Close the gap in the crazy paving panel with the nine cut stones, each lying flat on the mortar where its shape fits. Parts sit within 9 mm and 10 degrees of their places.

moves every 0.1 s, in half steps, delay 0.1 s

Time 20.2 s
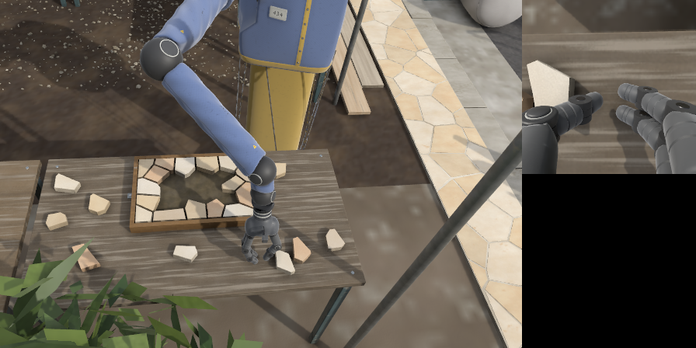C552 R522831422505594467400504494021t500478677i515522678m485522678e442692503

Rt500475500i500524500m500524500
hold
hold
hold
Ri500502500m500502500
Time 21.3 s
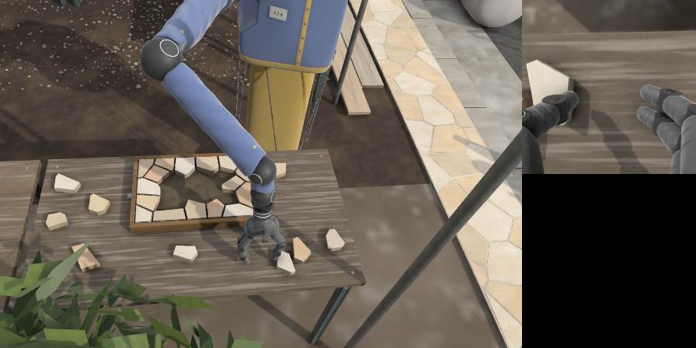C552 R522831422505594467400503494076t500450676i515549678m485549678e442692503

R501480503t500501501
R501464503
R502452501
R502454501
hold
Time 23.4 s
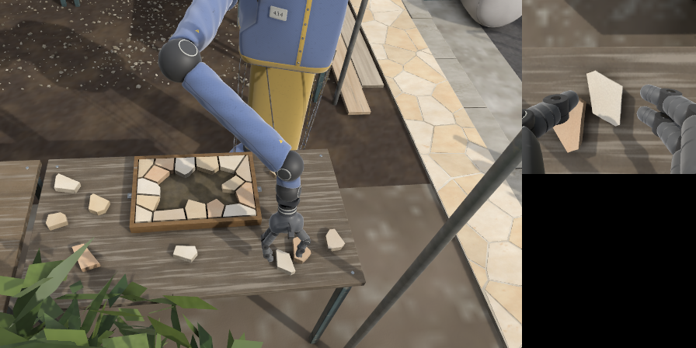C552 R541823421506594468400504493076t500450677i515549678m485549678e455690500

R506516501t500504500i500496500m500496500
R511534500500498500500t500505500i500495500m500495500
R508540501t500505500i500495500m500495500
R504530502t500505500i500495500m500495500
R502516501t500505500i500495500m500495500
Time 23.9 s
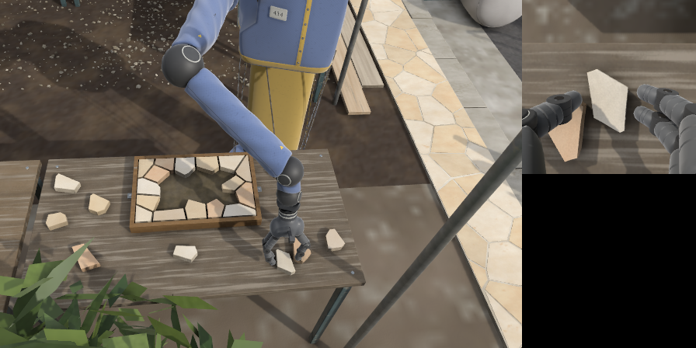C552 R542829421506594468400504492067t500455677i515544678m485544678e457694499

Rt500505500i500495500m500495500
Rt500506500i500495500m500495500
Rt500506500i500495500m500495500
Rt500506500i500495500m500495500
Rt500506500i500495500m500495500
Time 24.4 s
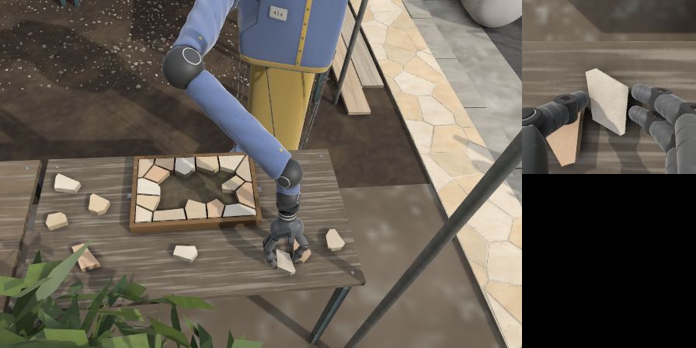C552 R542831421507594468400504492053t500462677i515538678m485538678e457695499

Rt500506500i500494500m500494500
Rt500506500i500494500m500494500
Rt500506500i500494500m500500499
Rt500506500i500494500
Rt500506500i500494500m500502500
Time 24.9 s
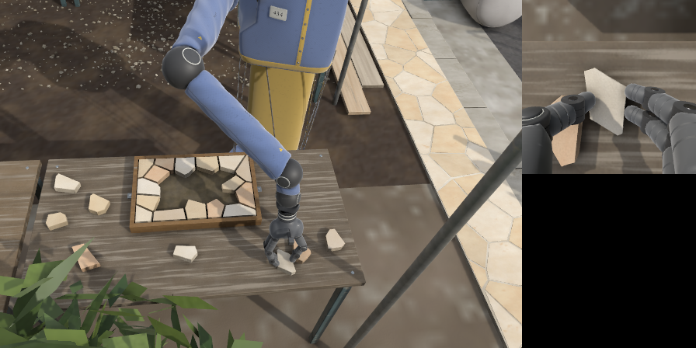C552 R542831421507594468400504492035t500472677i515528678m485532678e457695499

Rt500501500i500494500
Ri500494500
Rt500500499i500494500
Ri500494500
Ri500494500
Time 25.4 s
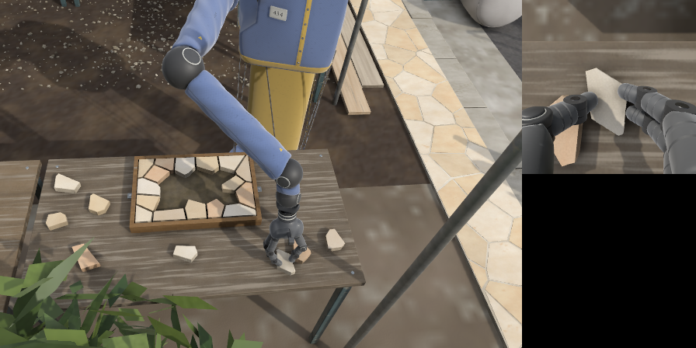C552 R542831421507594468400504492029t500474677i515519678m485534678e457695499

Rt500491500i500515500m500499500
Rt500482500i500525500m500508500
Rt500479500i500523500m500513500
Ri500518500
hold
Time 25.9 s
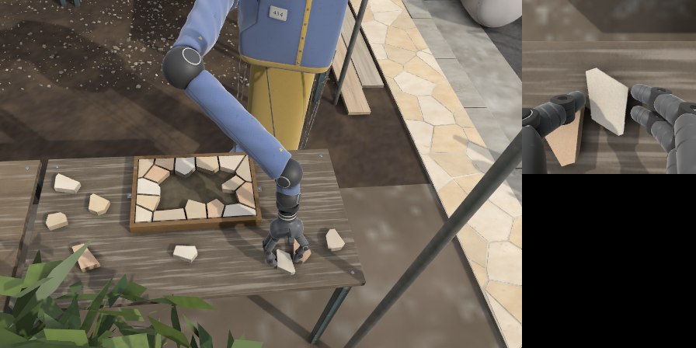C552 R542831421507594468400504492062t500456677i515539679m485543678e457695499

Rt500497500
Ri500502499
hold
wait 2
R501482503
R501464503
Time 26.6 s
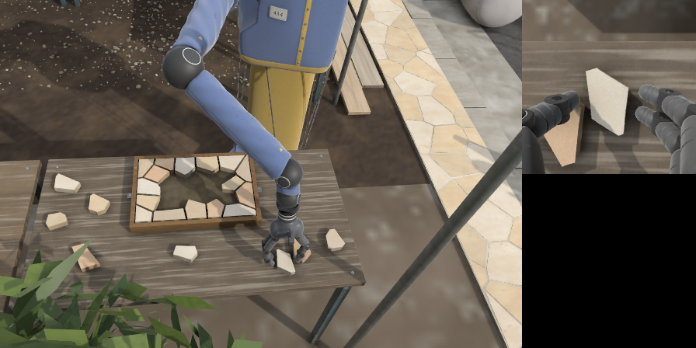C552 R542831421507594468400504492072t500451677i515547678m485547678e457695499

R502452501
R504454502
hold
R502494501
R502504501
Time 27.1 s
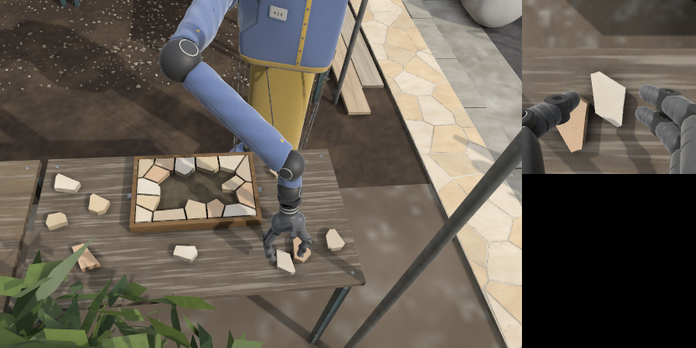C552 R543822421507594468400504492072t500451677i515547678m485547678e455689499

hold
hold
hold
R503516503499502502500t500505500i500495500m500495500
R504534502499506502500e519526495
R504540502t500505500i500495500m500495500e518528493
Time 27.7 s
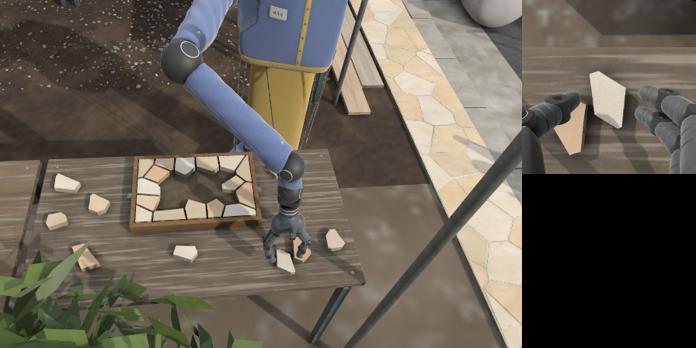C552 R543825421506594467400504493068t500454677i515545678m485544678e456691499

R502528501500502500500t500505500i500495500m500495500
R501514503t500505500i500495500m500495500
R501506503t500505500i500495500m500495500
Rt500505500i500495500m500494500
Rt500505500i500495500m500494500
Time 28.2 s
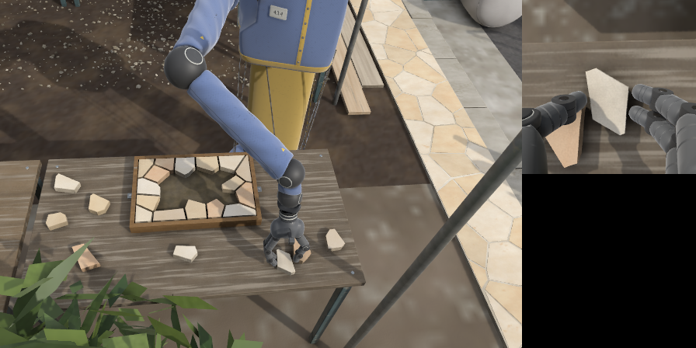C552 R543831421505594467400504495055t500460677i515538678m485538678e458695499

Rt500505500i500495500m500494500
Rt500505500i500495500m500499500
Rt500505500i500495500
Rt500505500i500495500
Rt500505500i500495500
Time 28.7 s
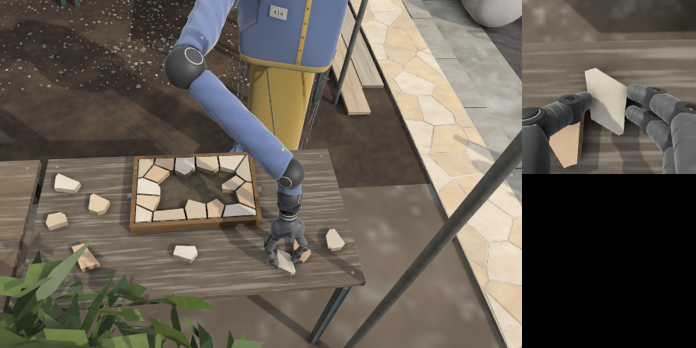C552 R543831421505594467400504495040t500469677i515530678m485533679e458695499

Rt500505500i500495500
Rt500505500i500496500
Rt500505500i500495500
Rt500501500i500496500
Ri500496500
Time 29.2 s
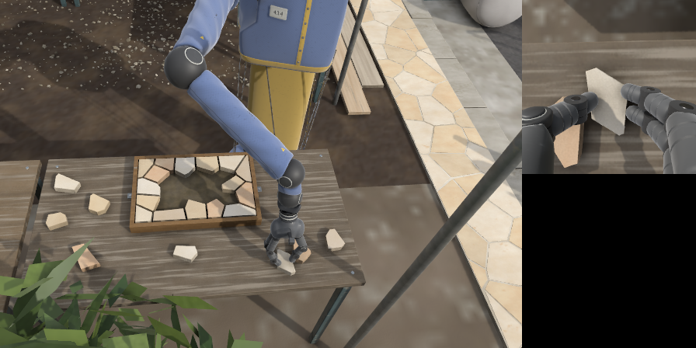C552 R543831421505594467400504495030t500475677i515523678m485534679e458695499

Ri500495500
hold
Rt500489499i500513500m500499499
Rt500478499i500522500m500508499
Rt500477500i500526500m500514500
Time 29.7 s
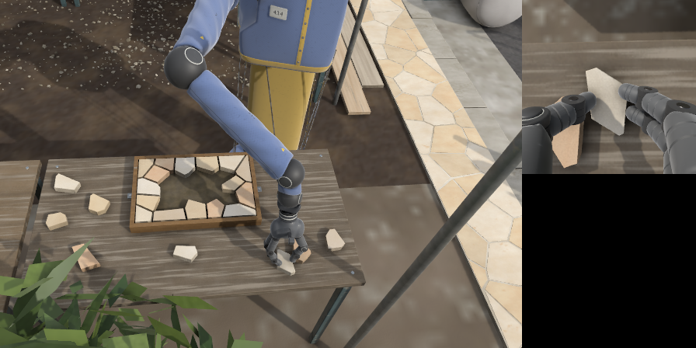C552 R543831421505594467400504495038t500469677i515525678m485534678e458695499

Rt500487500m500512500
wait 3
Ri500501500
hold
hold
R503482503
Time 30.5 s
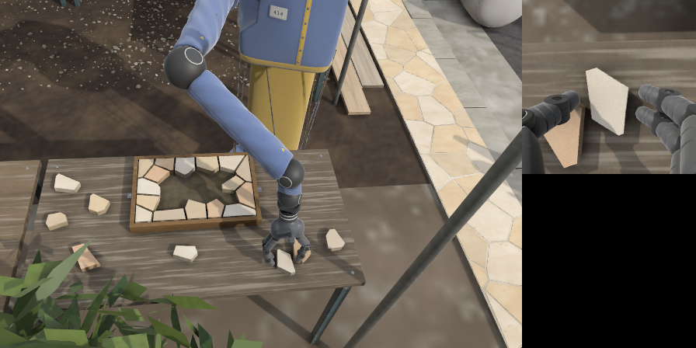C552 R543831421505594467400504495072t500452676i515547678m485547678e458695499

R503464503
R502452501
R502454501
hold
R501496503
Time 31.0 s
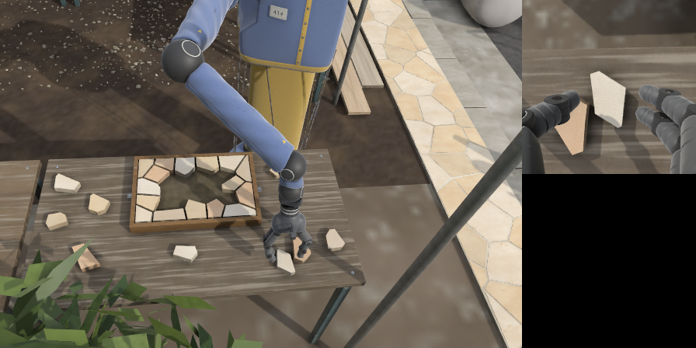C552 R543822421505594467400504495072t500451676i515547678m485547678e457690499

hold
R502500501
hold
hold
R504516502500502500500t500504500i500496500m500496500
R504534502500506500500t500505500i500495500m500495500
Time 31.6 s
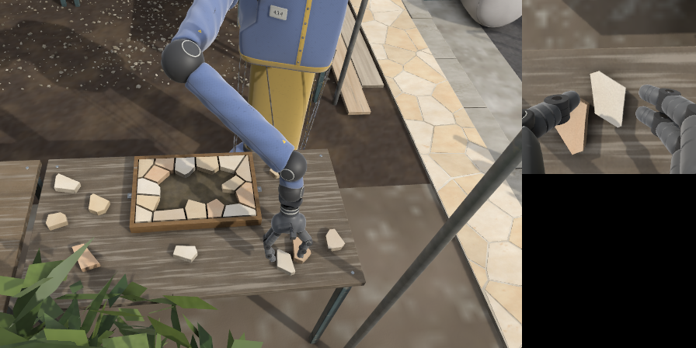C552 R543823421505594467400504495072t500451676i515547678m485547678e457689499

R504540502t500505500i500495500m500495500
R502530501t500505500i500495500m500495500
R502514501t500505500i500495500m500495500
R501504503t500505500i500495500m500495500
R501498503t500505500i500495500m500495500
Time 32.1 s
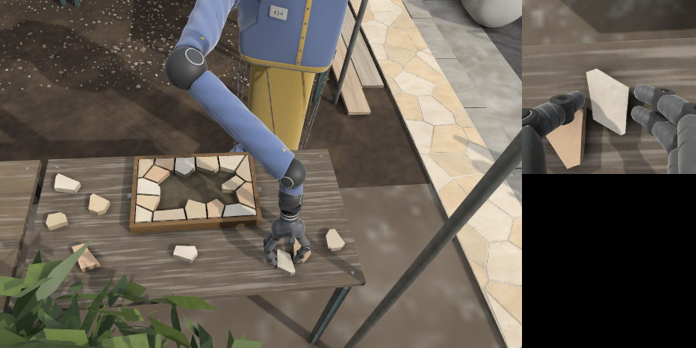C552 R543831421504594468400504497058t500459677i515540678m485540678e459695498

Rt500505500i500495500m500495500
Rt500505500i500495500m500495500
Rt500505500i500495500m500495500
Rt500505500i500495500m500500499
Rt500505500i500495500m500501500
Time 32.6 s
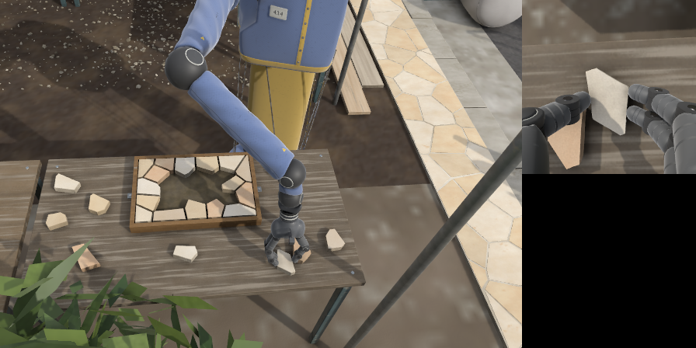C552 R543831421504594467400504497044t500466677i515533678m485534678e459695498

Rt500505500i500495500m500501500
Rt500505500i500495500
Rt500505500i500495500
Rt500505500i500495500
Rt500505500i500495500
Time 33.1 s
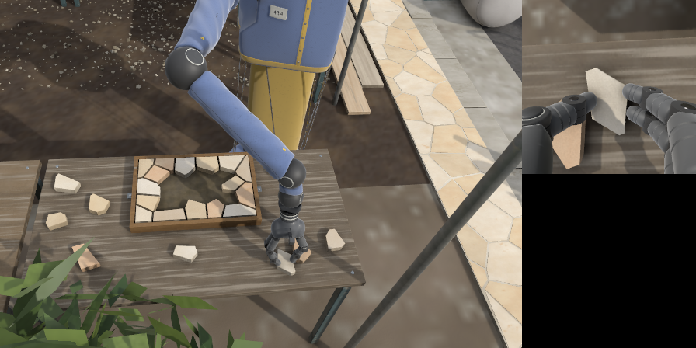C552 R543831421504594467400504497033t500474677i515525678m485535678e459695498

Rt500499500i500495500
Rt500492500i500508500m500495500
Rt500481499i500518500m500503500
Rt500477500i500524500m500514500
Ri500519500m500517500
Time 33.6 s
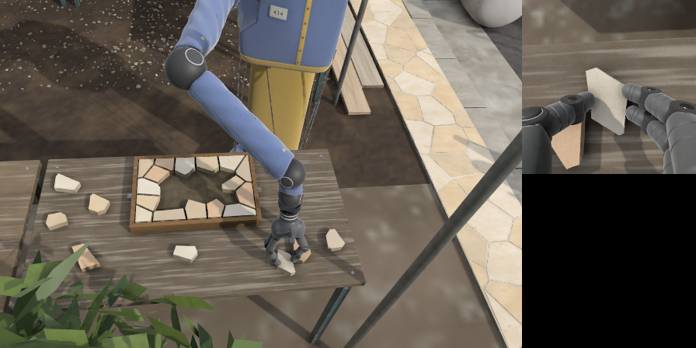C552 R543831421504594467400504497041t500467677i515529678m485534678e459695498

Rt500492500m500510500
Rm500503500
hold
hold
R502482501m500499500
R502464501
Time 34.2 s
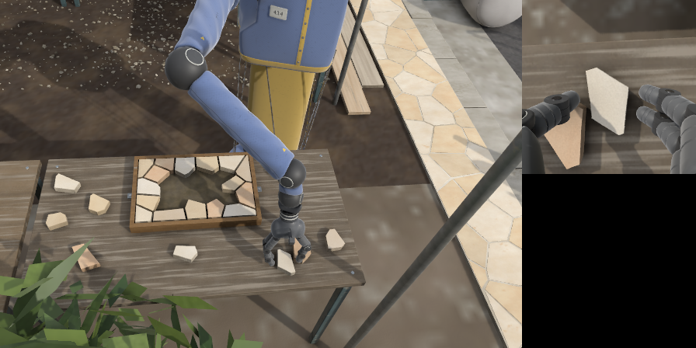C552 R543831421504594467400504497073t500451677i515547678m485548678e459695498

R502452501
R501454503
hold
R504494502
R504504502
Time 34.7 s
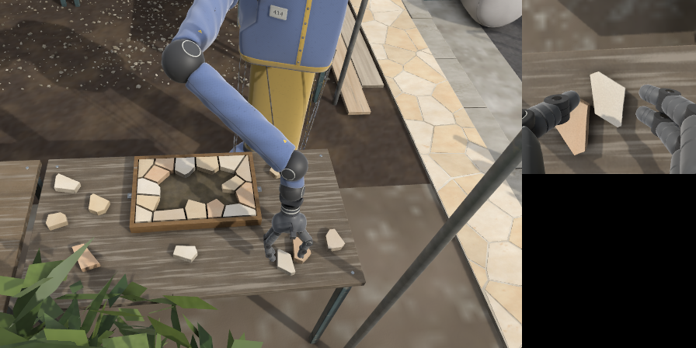C552 R543822421505594467400504497073t500451677i515547678m485547678e457690499

hold
hold
hold
R501516503500502500500t500505500i500495500m500495500
R504534502500504500500
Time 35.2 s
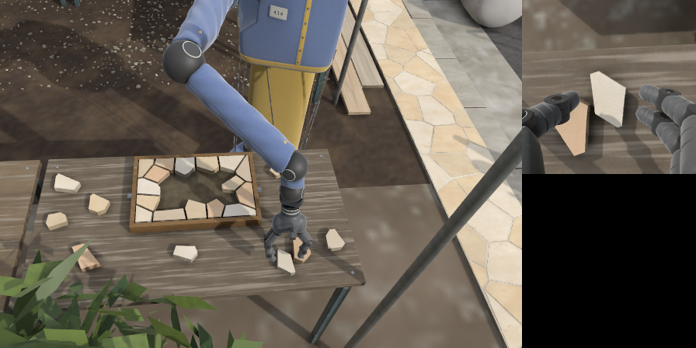C552 R543823421504594467400504497073t500451677i515547678m485547678e458690499

R504538502t500505500i500495500m500495500
R503528499t500505500i500495500m500495500
R502514501t500505500i500495500m500495500
R503506503t500505500i500495500m500495500
Rt500505500i500495500m500495500
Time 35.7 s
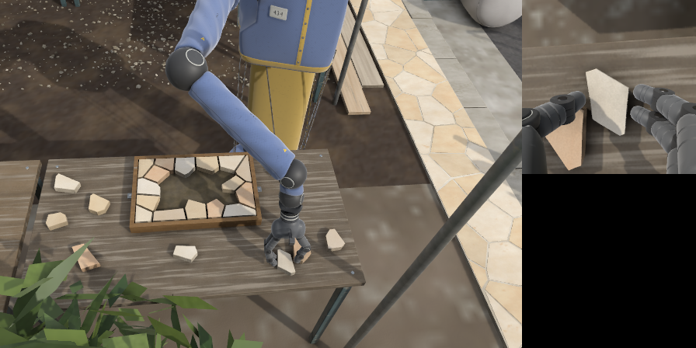C552 R543831421504594467400504499057t500460677i515539678m485539678e459696498

Rt500505500i500495500m500494500
Rt500505500i500495500m500494500
Rt500505500i500495500m500494500
Rt500506500i500495500m500500499
Rt500505500i500495500
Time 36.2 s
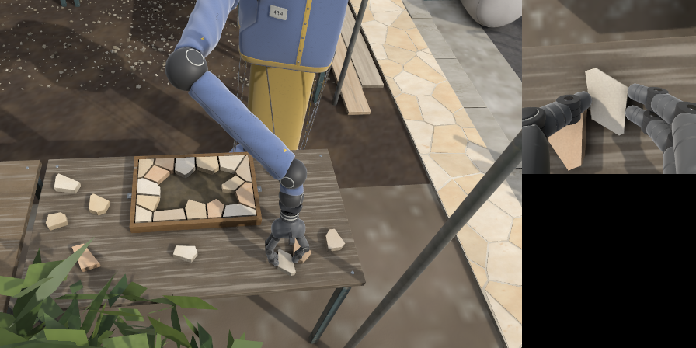C552 R543831421504594467400504499044t500466677i515533678m485533679e459696498

Rt500505500i500495500m500502500
Rt500505500i500495500
Rt500505500i500495500
Rt500505500i500495500
Rt500501500i500495500
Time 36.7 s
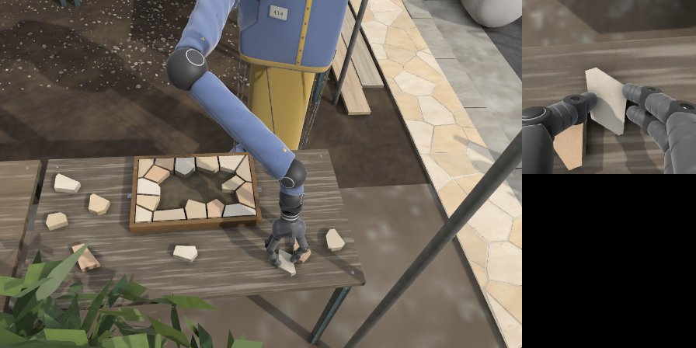C552 R543831421504594467400504499033t500474677i515525678m485535678e459696498

Ri500495500
Ri500495500
Ri500495500
R501498503i500495500
R499498502i500495500
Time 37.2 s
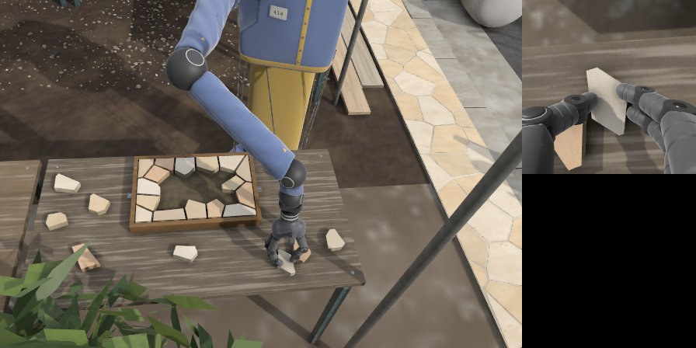C552 R543831421504594467400504499028t500475677i515517678m485535678e459696498

Ri500494500
Ri500494500
R502498501i500494500
Rt500504499i500497499m500497500
Rt500510497i500495497m500492498
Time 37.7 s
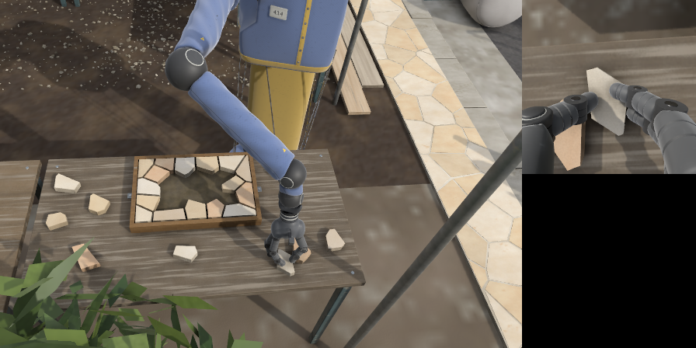C552 R543831421504594467400504499024t500475677i515509678m485535678e459696498

Rt500504498i500504499m500496499
Rt500489500i500521502m500505500
Rt500481501i500535502m500512500
Rt500476501i500528501m500513500
Rt500484500i500519500
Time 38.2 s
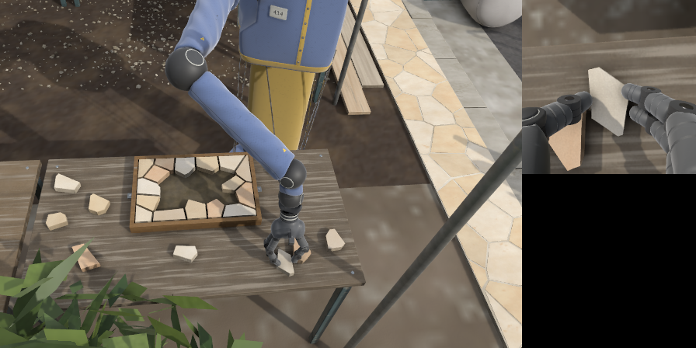C552 R543831421504594467400504499050t500463677i515530679m485541678e459696498

Ri500513499
Ri500508499
Ri500504500
Ri500501500
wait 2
R501498503500502500500t500505500i500495500m500495500
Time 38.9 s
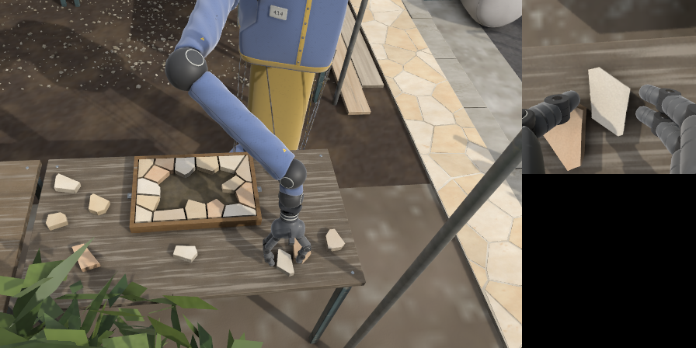C552 R543831421504594467400504499073t500451677i515547678m485547678e459696498

R500502504500508500500
R501506507499510502500t500505500i500495500m500495500
R502506505t500504500i500497500m500497500
R503506503t500501500m500499500
R502506501500500500500
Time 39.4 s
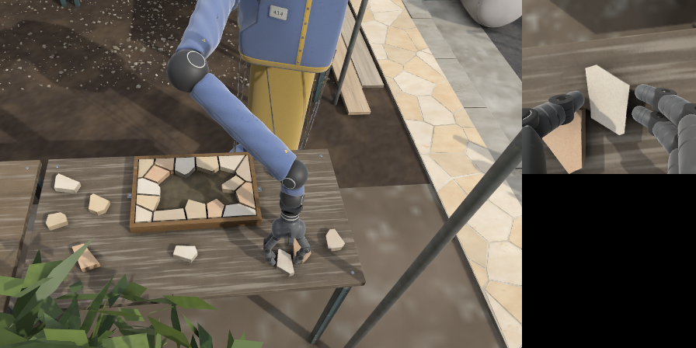C552 R543832421502594467400503504062t500457677i515542678m485542678e460697498

R502506501
R501508503
R503508503
R503508503
R502498501
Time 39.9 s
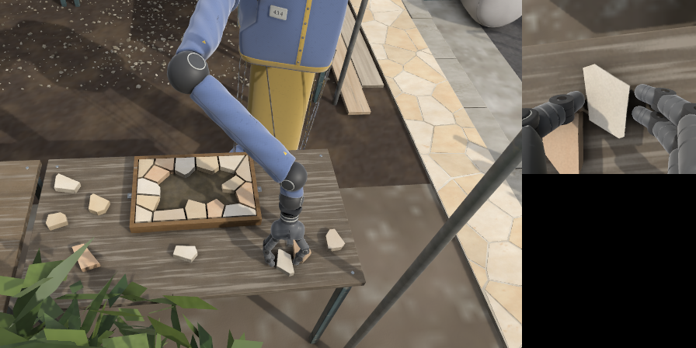C552 R543834421502594467400504504061t500458677i515542678m485542678e460699498

R503496503t500499500
hold
hold
hold
R502498501m500499500
Rt500504500i500497500m500497500
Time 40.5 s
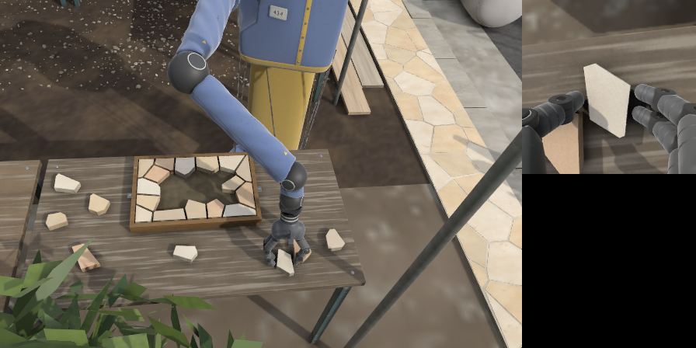C552 R543834421502594467400503504062t500457677i515542678m485542678e460699498

R504498502t500505500i500495500m500495500
Rt500505500i500495500m500495500
R504496502t500505500i500495500m500495500
Rt500505500i500495500m500495500
Rt500501500i500499500m500495500
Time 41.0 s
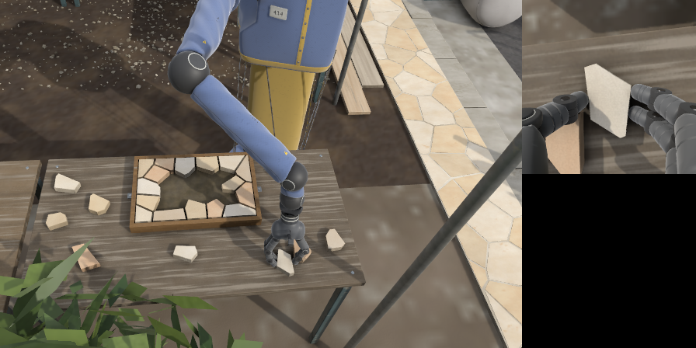C552 R543834421502594467400503504051t500463677i515536678m485536678e461699498

R502498501m500499500
Rt500508498i500494499m500496499
Rt500516496i500488497m500490498
Rt500522493i500483496m500485496
Rt500521494
Rm500485496
Ri500483496
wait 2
R498472506501504498500
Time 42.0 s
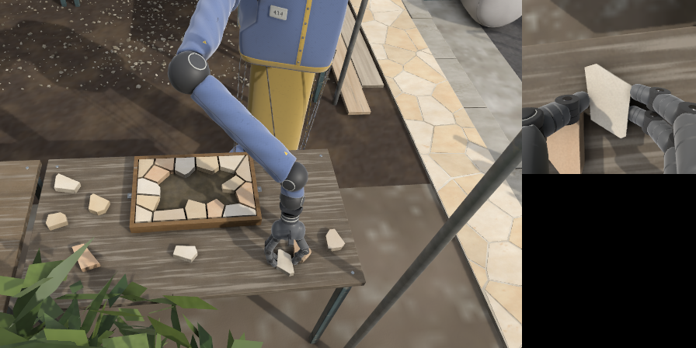C552 R543834421502594467400503504047t500465676i515535678m485534678e461699498

R491450511501510498500
R478442521503520499500
R464450532505530498500
R456462540507536499500
R454470541507538499500
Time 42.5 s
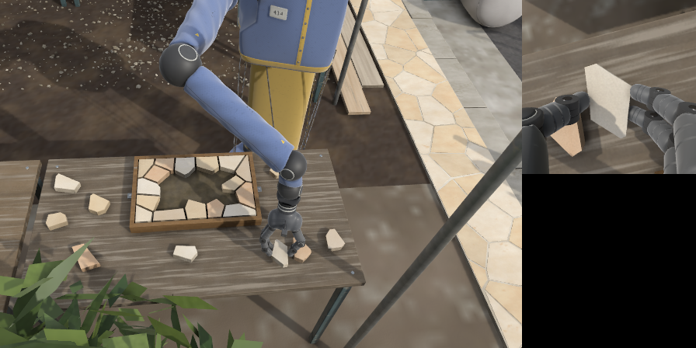C552 R537824426498595469402505521047t500465676i515535678m485534678e455693499

R454478541504538500500
R453480543504540502500
R455482544504540502500
R455484544504540502500
R453488543504540502500
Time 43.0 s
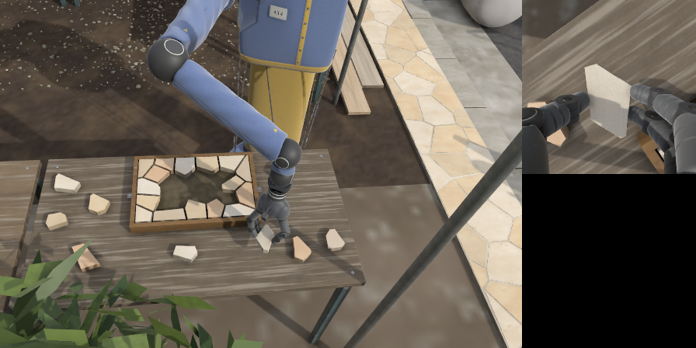C552 R525820436490596474414505550047t500465676i515535678m485534678e446691502

R453488543504540502500e482496505
R454488541501538503500e494468504
R453488543500540504500e497466503
R452492545500540504500e494472504
R453490543500540504500e498462504
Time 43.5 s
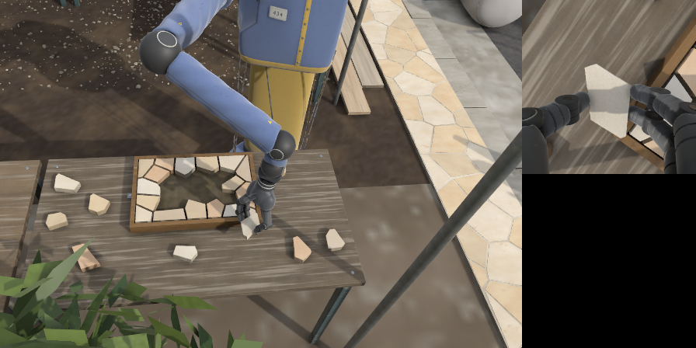C552 R511817448480596481439503579047t500465676i515535678m485534678e442687503

R452494545498540504500e498470504
R453490543498538506500e498470504
R452494545498538506500e501472503
R456494542495540507500e498478504
R455496544495540507500e494488504
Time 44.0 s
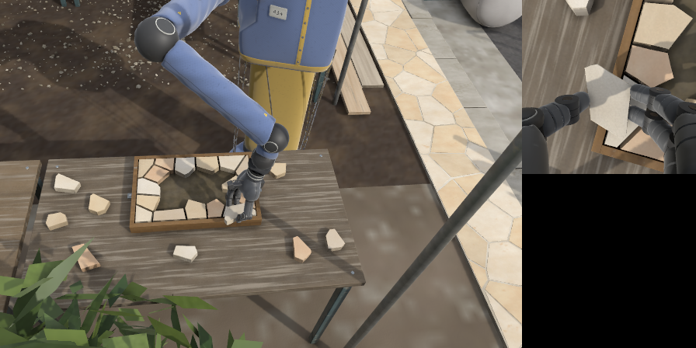C552 R498816459471595487470504595047t500465676i515535678m485534678e440677505

R453494543495538507500e503474503
R454494541495538507500e503474503
R453496543494538508500
R453496543494538508500e492498503
R453498543492538509500e506482501
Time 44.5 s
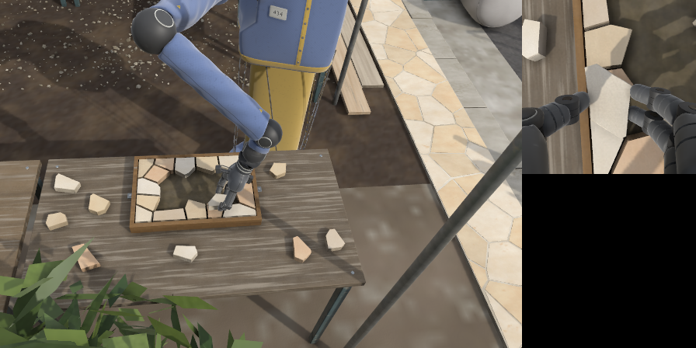C552 R485816470462592493505509599047t500465676i515535678m485534678e438672506

R456500542492536509500e506484501
R458502543492536509500e495500502
R462502538492532509500e490508502
R467502531492526508500e504496500
R478508521495516507500e515492496
